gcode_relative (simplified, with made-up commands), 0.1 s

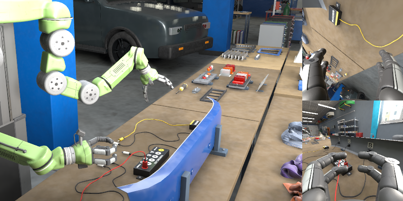R 455 11 156, 67 74 0, 74 -67 0, 23, tips 18 -20 131, 18 20 131, -18 19 131, -18 -19 131. L 351 664 178, 28 50 -82, -80 -35 -49, 126, tips 18 74 147, 18 -74 147, -18 -74 147, -18 74 147. Base. Camera 1010 -989 705, -37 88 -31, 92 40 2

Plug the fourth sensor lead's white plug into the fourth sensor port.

T1 G91 G1 X2.5 Y1.8 Z-2.9 A-0.2 B0.4 C-1.3 S23.3
